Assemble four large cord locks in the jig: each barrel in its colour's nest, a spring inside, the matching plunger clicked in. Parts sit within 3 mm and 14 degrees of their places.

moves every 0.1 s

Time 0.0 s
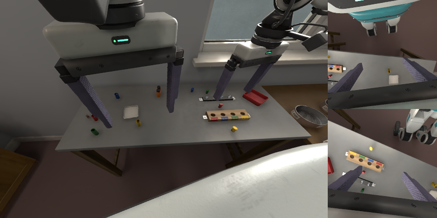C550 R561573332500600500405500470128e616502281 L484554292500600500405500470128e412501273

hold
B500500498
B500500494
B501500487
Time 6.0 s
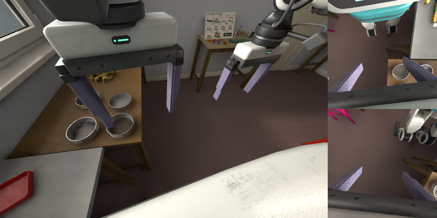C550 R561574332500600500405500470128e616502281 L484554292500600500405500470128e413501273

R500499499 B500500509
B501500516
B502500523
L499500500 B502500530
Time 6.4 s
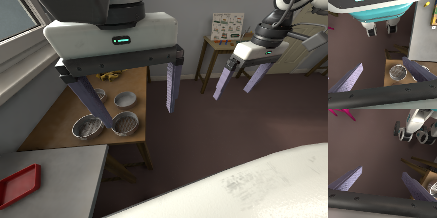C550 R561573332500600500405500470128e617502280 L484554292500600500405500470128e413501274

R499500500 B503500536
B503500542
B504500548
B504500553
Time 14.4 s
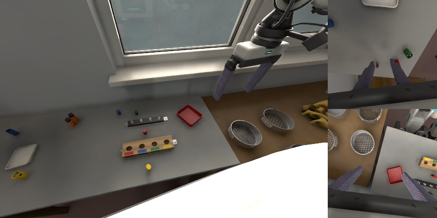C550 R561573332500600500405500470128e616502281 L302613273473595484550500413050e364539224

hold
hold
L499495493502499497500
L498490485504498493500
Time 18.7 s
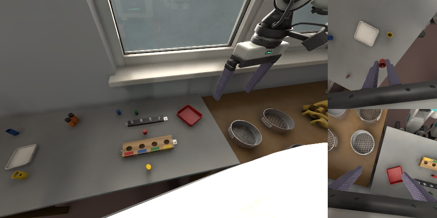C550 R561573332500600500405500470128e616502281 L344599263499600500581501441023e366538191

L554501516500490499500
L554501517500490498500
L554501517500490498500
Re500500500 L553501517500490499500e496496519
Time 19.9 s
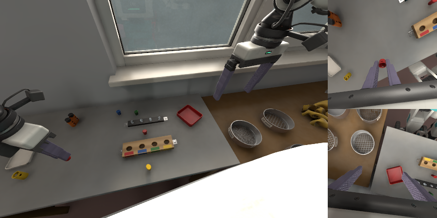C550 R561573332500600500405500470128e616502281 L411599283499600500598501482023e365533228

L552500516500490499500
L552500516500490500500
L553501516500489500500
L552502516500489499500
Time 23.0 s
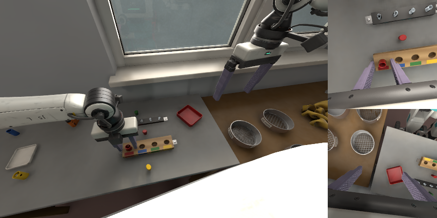C550 R561574332500600500405500470128e616502281 L459618298500600500598500518050e391537271

L487475497
L474475493500501500500
L461483490500502500500
L453492488500503500500
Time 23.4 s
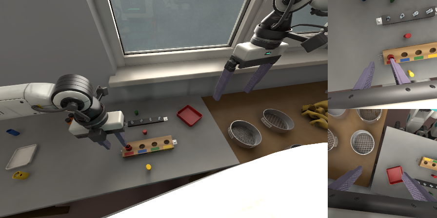C550 R561574332500600500405500470128e616502281 L448608296500600500599500517050e382532262

L450497486
L449499486500502500500
L449500486499502500500e477499452
L449501487499502501500
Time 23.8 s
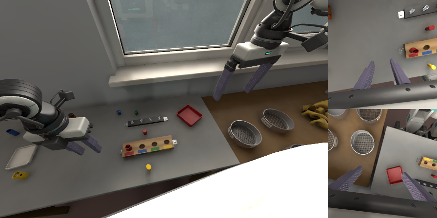C550 R561573332500600500405500470128e616502281 L426606290501600500599499513050e369532240

L450500487500502501500
L449500487500502501500
L449500487500502501500
L450500487499502500500
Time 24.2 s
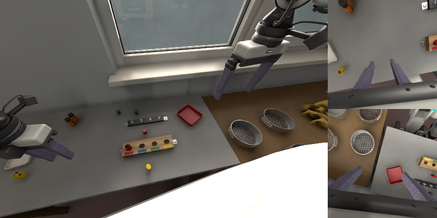C550 R561573332500600500405500470128e616502281 L406606285500600500599500511050e364534220

L450500486499502500500
L449500487500503501500
L449501487
L450502487500502501500
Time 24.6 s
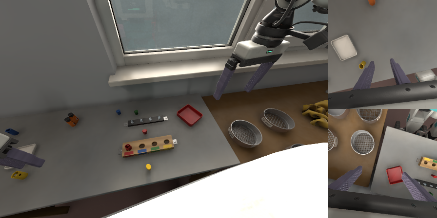C550 R561573332500600500405500470128e616502281 L381606278501600500600499507050e364537204

L453505488500502501500
L459510489500502501500
L472515493
L485516496500501501500
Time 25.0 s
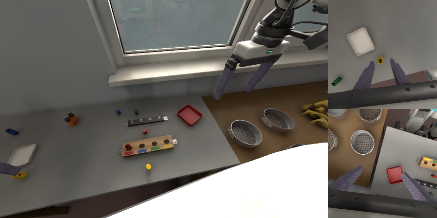C550 R561573332500600500405500470128e616502281 L364610273500600500600500505050e365538198

L494510499
hold
L501500500500500500500
L501500500
hold
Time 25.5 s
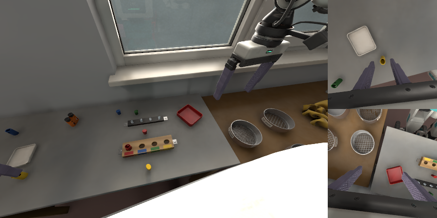C550 R561573332500600500405500470128e616502281 L362613272500600500600500504050e365539198

R500500500500501500500
R500501500500503501500
R501502501500505503500
R501503502500508505500
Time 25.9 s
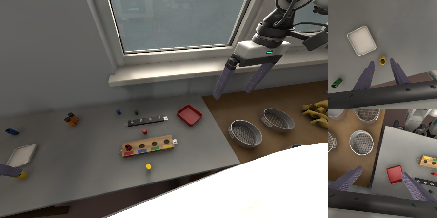C550 R561573332498600500404498474128e617503281 L362613272500600500600500504050e365539198

R500504503501511507500
R499505503501513508500
R498506503499515509500
R496508504498517511500e512521494
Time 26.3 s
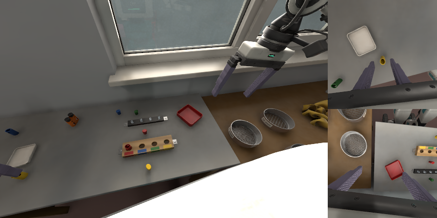C550 R561575334486599502401486493128e622511278 L362613273500600500600500504050e365539198

R493509505498519513500e513526493
R489510505497520514500e513532494
R484510505495521516500e511537496
R479510505493521517500e508539498
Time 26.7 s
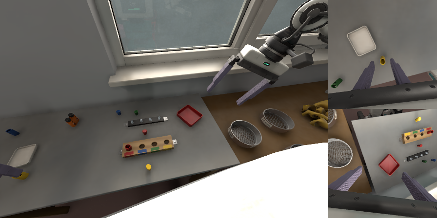C550 R556580336465594504409465524128e627525276 L362613273500600500600500504050e365539198

R473510506492520518500e505544501
R467508506490520519500e501546505
R461507505487519520500e495548509
R456506505484517519500
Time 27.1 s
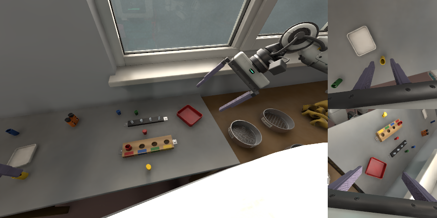C550 R542584338441581504435449556128e627545278 L362613273500600500600500504050e365539198

R453507504481514517500
R450507502480511514500e477541524
R447508500479508510500e473531528
R445507497479505507500e469524532
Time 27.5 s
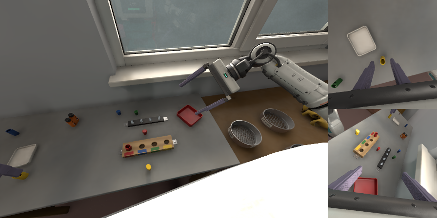C550 R519587339425566493457459580128e617563289 L362613273500600500600500504050e365539198

R444506493480502503500e465519534
R444506489482500499500e462511535
R446507486484499495500e460503535
R449507483486498492500e458496534
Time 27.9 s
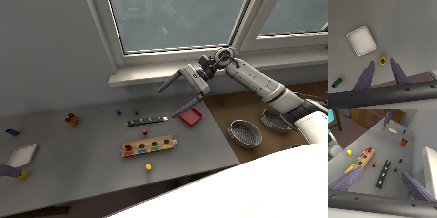C550 R497590335425562477457481589128e600569305 L362613272500600500600500504050e365539198

R452507482488497489500e456489533
R457508482491497486500e455483531
R463509483495498483500e456478527
R469510485498500482500e458473523
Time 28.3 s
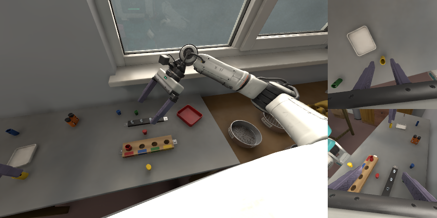C550 R477593327439570463452505588128e580562318 L362613272500600500600500504050e365539198

R475510489500501481500e460468519
R482510493503502481500e460468515
R487509498506503481500e464467510
R491508503508504482500e467467506
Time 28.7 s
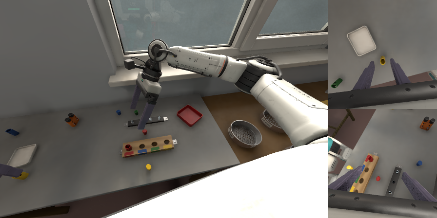C550 R467598323462585465457517589128e562548325 L362613272500600500600500504050e365539198

R495506508509505483500e470468503
R499505511510506485500e473469500 Le501502500
R501502513510506487500e477470498
R502499514510506488500e478473497 Le500500500
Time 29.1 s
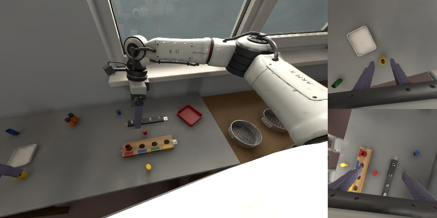C550 R465600327485597482470513595128e550533326 L362613272500600500600500504050e365539198

R503498514510506490500e481477496
R503498514509505492500e484482496
R503498512507504493500e487484495
R502497509506503495500
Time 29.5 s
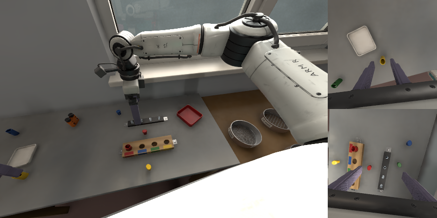C550 R466600333496600495478504598128e542525324 L362613272500600500600500504050e365539198

R501497507504502497500
R501498504502501499500
hold
hold
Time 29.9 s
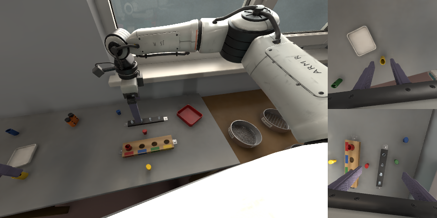C550 R467598335500600500481500598128e541523323 L362613272500600500600500504050e365539198

R500514500500500500460
R500528500500500500460
R500533499500500500460
R500531499
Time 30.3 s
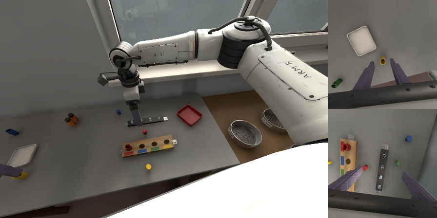C550 R467606335500600500481500598128e540528324 L362613272500600500600500504050e365539198

R500529500
R501527500500500500460
R500521500500500500460
R500514500500500500468
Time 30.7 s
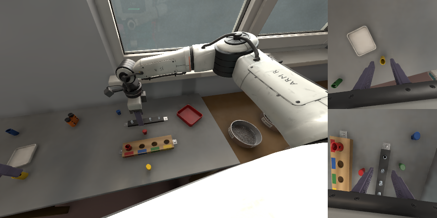C550 R467620335500600499481501598048e539534324 L362613272500600500600500504050e365539198

R500507500
hold
hold
hold
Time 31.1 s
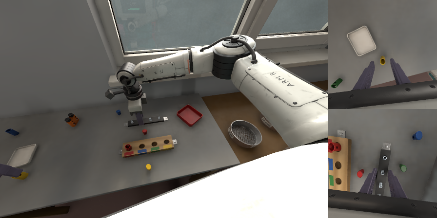C550 R467622335500600500481500598036e539535324 L362613272500600500600500504050e365539198

R500500500500500500472
hold
hold
hold
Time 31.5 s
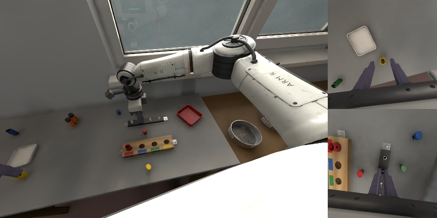C550 R467621335500600500481500598010e539535324 L362613272500600500600500504050e365539198

R500495500
R500486500
R499476496
R498469489
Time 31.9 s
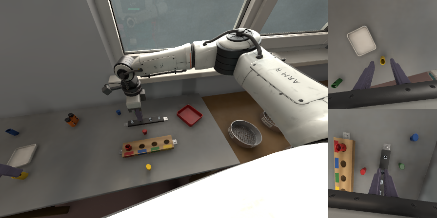C550 R467614334500600500481500598010e540532324 L362613272500600500600500504050e365539198

R495470477e499478497
R492479464
R490489455
R489496453
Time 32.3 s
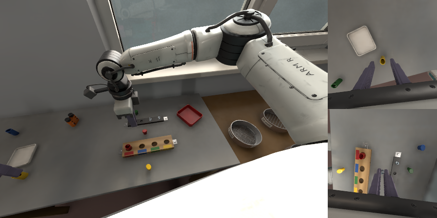C550 R463606317500600500481500598010e538524322 L362613272500600500600500504050e365539198

R490500454
R491503457
R492506465
R494509476
